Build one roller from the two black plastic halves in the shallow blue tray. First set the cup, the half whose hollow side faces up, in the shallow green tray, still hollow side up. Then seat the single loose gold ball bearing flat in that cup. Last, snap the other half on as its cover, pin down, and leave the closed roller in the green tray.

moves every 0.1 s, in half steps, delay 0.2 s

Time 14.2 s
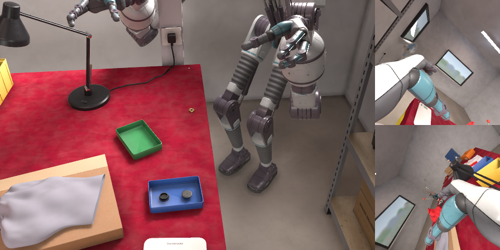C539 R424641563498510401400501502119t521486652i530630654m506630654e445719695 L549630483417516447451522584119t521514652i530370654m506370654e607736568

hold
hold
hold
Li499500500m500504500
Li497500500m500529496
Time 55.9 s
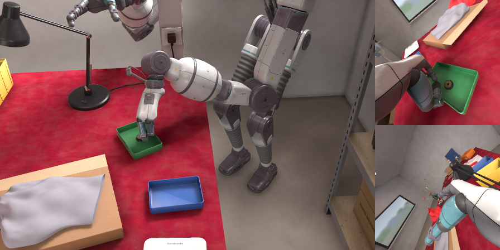C539 R424641563498510401400501502119t521486652i530630654m506630654e441714699 L463738532500600498511502599012t524465633i526421635m509445579e565737586

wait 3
L490502502
L481504505
L474504507
L472504505
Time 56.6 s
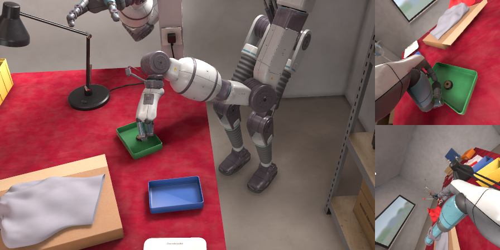C539 R425641563498510401400501502119t521486652i530630654m506630654e441714699 L461739533499600498511502599012t524465633i526421635m509445579e565737587

L472504505
L475504505
L483506502
L492508501
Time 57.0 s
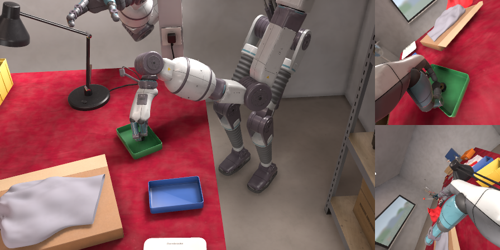C539 R424641563498510401400501502119t521486652i530630654m506630654e441714699 L456740534500600498511502599012t524465633i526421635m509445579e561735587

L497510500
L499510502
hold
hold
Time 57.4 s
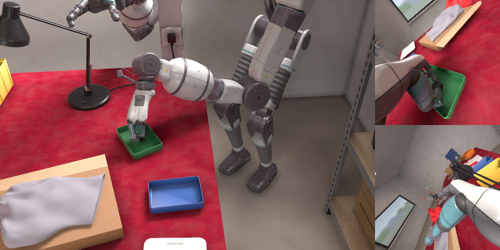C539 R424641563498510401400501502119t521486652i530630654m506630654e441714699 L454741534500600498511502599012t524465633i526421635m509445579e559735588

hold
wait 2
Lt501493497i501507497m500500502
L500506500t501488495i502511495
L500510500t501486494i502513494m500500501
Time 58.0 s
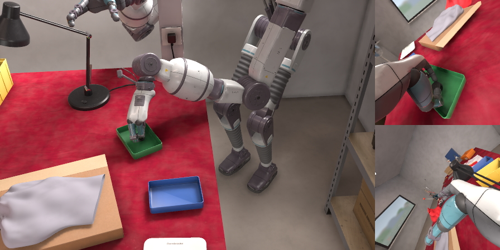C539 R425641563498510401400501502119t521486652i530630654m506630654e441714699 L454741534499600498511502599012t524465633i526421635m509445579e559735588

L500514500m500500499
L500516500t502490496i502510496m500500499
L501520498t501493498i501507498m500500501
L503526500t501496499i501505499m500500503
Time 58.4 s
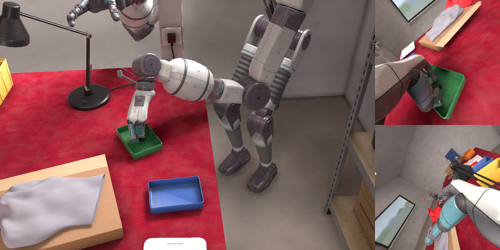C539 R425641563498510401400501502119t521486652i530630654m506630654e441714699 L454741534499600498511502599011t524464632i526422635m509445580e559735588

L503530500t501497500i500503500m500501505
L501530498
Lt500498500i500501501m500501504
L500506500i500502500
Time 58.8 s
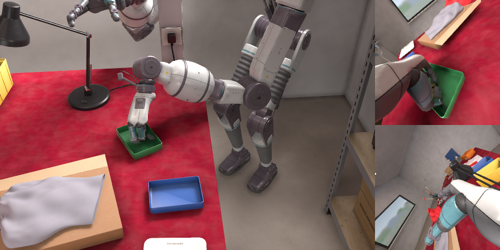C539 R424641563498510401400501502119t521486652i530630654m506630654e441715699 L454745534500600498511502599005t525461631i527426634m509445583e560736589

Lt500499501
L500500500t500498500i501503499
L500494500t500497500i501504499m500500499
L500486500t500496500i501505499
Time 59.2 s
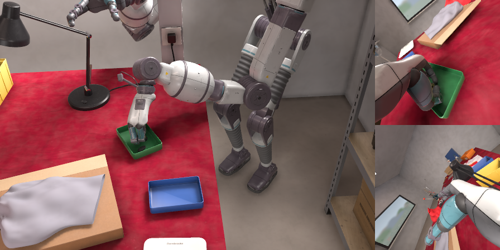C539 R425641563498510401400501502119t521486652i530630654m506630654e441714699 L454745534499600498511502599002t525459631i527427633m509446586e561736589

L500478500t500495499i500504499
L500478500t500495499i500504500m500499499
L500484500t499501502i499498503m500500508e496494489
L500492500t499499503i499501504
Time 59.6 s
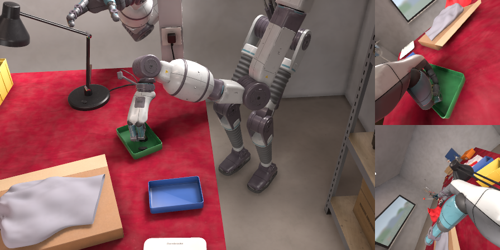C539 R424641563498510401400501502119t521486652i530630654m506630654e441714699 L454742534499600498511502599000t525454631i528432632m509446585e560735589

Lt499498502i500502502
L500500500t500496501
Lt500495500
Lt501497498i501504498m500500499
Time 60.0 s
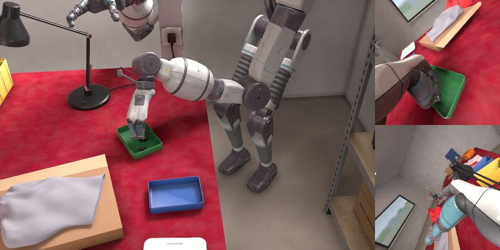C539 R424641563498510401400501502119t521486652i530630654m506630654e441714699 L454740534499600498511502599000t524453633i528434636m509446593e559735588

Lt501496497i501505497m500501496
Lt500499499i500503499
Lm500500496
Lt500499500m500500496
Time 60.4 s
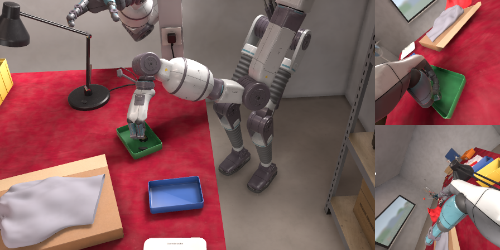C539 R424641563498510401400501502119t521486652i530630654m506630654e441714699 L454740534499600498511502599000t524451632i528435635m509446591e559735588

hold
Lm500499497
hold
Lt500499499
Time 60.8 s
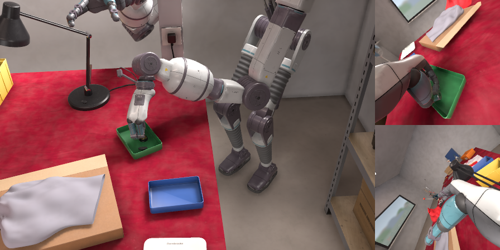C539 R424641563498510401400501502119t521486652i530630654m506630654e441714699 L454740534499600498511502599000t524451633i528435636m509447586e559735588

hold
Li500501499
hold
hold
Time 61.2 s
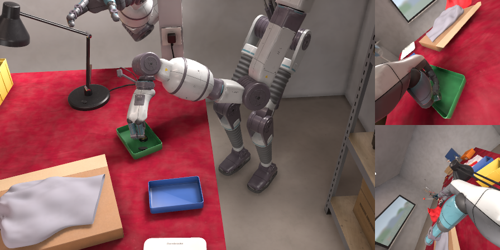C539 R424641563498510401400501502119t521486652i530630654m506630654e441714699 L454740534499600498511502599000t524452633i528435636m509445585e559735588

hold
hold
hold
hold
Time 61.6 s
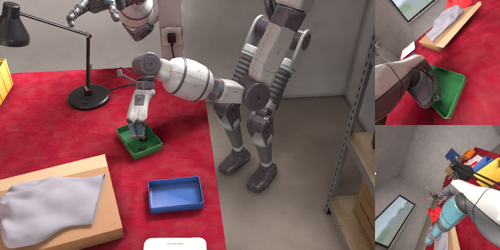C539 R424641563498510401400501502119t521486652i530630654m506630654e441714699 L454740534499600498511502599000t524452633i528435635m509445585e559735588

hold
hold
hold
hold
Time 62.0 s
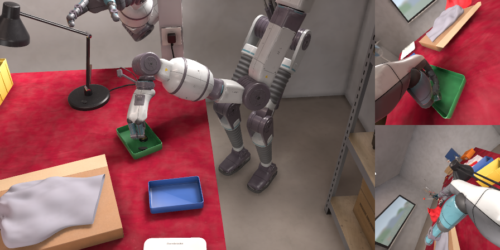C539 R424641563498510401400501502119t521486652i530630654m506630654e441714699 L454740534499600498511502599000t524452633i528435635m509445585e559735588

hold
hold
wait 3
L500492500t501500500i500500499m500500501
L500482500t500507501i499492500m500500503
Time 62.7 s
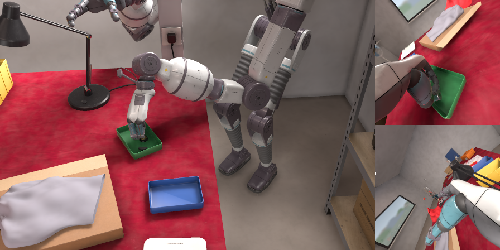C539 R424641563498510401400501502119t521486652i530630654m506630654e441714699 L454740534499600498511502599000t524452633i528435635m509445585e559735588

L506474499t500514500i498484500m500499504
L511474499t500517502i498484500m499498504
L520480498i498486500m499500506
L527486496t500506500i499493500
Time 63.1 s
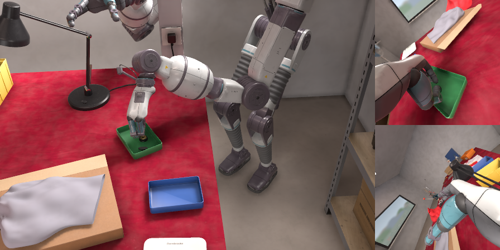C539 R424641563498510401400501502119t521486652i530630654m506630654e441714699 L455737534499600498511502599006t524460633i526424635m509445588e559734587

L532492496
L535494495
L534498497
L531498497
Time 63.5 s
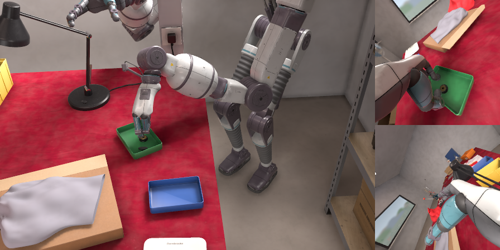C539 R424641563498510401400501502119t521486652i530630654m506630654e441714699 L460734533499600498511502599019t524469633i525415635m508445593e561735586

L523496498
L517498498
L508500499
hold
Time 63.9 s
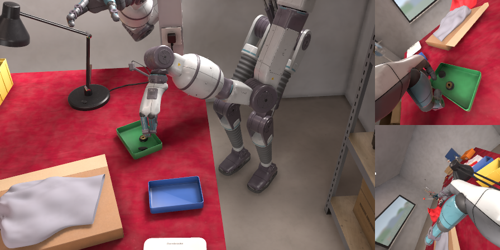C539 R424641563498510401400501502119t521486652i530630654m506630654e441714699 L466733533499600498511502599019t524469633i525415635m508445593e566737586

hold
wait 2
L499496492500506500500
L500490482500514500500
L502486470500526500500e521490463
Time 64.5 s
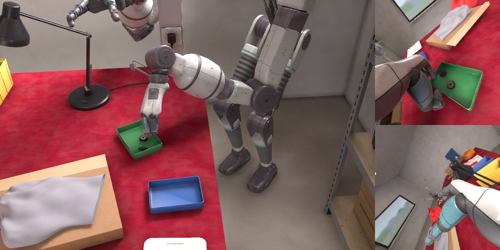C539 R425641563498510401400501502119t521486652i530630654m506630654e441714699 L466734533499600498511502599019t524469633i525415635m508445593e567737586

L501486464500536500500e532488449
L502488460500542500500e550478422
L501490459502544501500e560468404
L502490460502544501500e556468414
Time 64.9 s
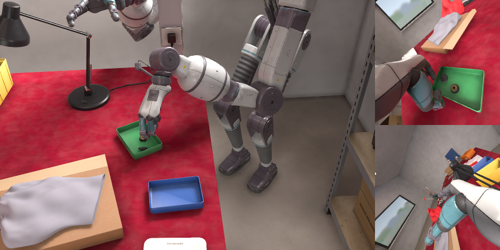C539 R424641563498510401400501502119t521486652i530630654m506630654e441714699 L467731527500600498530502595019t524469633i525414635m508445593e570736580

L501492464502542501500e544476441
L501496474502532501500
L500496482502522501500
hold
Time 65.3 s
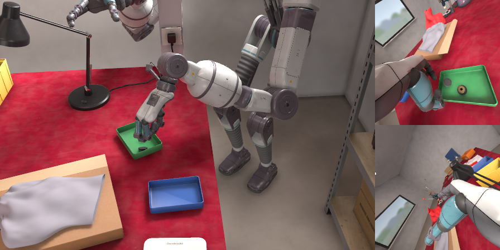C539 R425641563498510401400501502119t521486652i530630654m506630654e441715699 L467729520500600498556502583019t524469633i525414635m508445593e580730564

L499500494
hold
hold
hold
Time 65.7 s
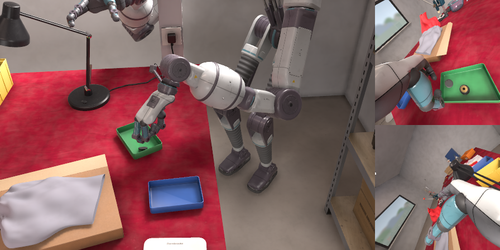C539 R425641563498510401400501502119t521486652i530630654m506630654e441715699 L466729518499600499562502579019t524469633i525414635m508445593e583729561

Lt505498501i500497501m500500501
Lt531482503i498476509m499497521
Lt554459494i501446508m498466554
Lt557437477i507423491m497403554
Lt531428461i511439482m499378519
Lt496437461i510467482m500397479
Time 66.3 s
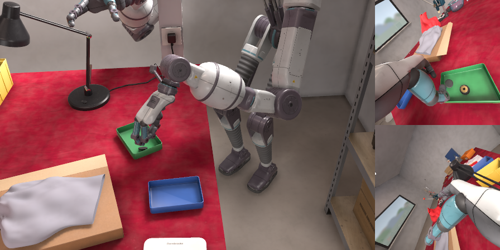C539 R424641563498510401400501502119t521486652i530630654m506630654e441715699 L467729518499600499562502579018t553455637i523391645m507442617e583729561

Lt488462473i507488490
Lt493486488i502500501m500485486
Lt498508506i494526520m499522515
Lt492528517i489568533m499582526
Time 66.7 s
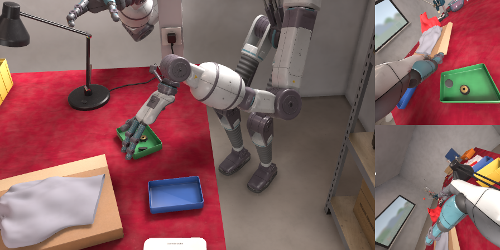C539 R424641563498510401400501502119t521486652i530630654m506630654e441715699 L466729518499600499562502579035t580377594i535330627m506315631e583729561

Lt477544517i491598525m501622490
Lt462554504i497585508m503605447
Lt461545493m499555443
Lt474530494i500515497m499514471
